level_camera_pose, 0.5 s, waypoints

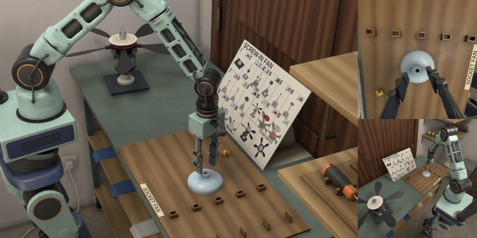R 75 1033 1343, 0 100 0, -74 0 -68, 48. Base. Camera 1122, 0 54 84, 100 1 0
R519758586500600500426500432048 B500500500

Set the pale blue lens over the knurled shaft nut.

R519765586
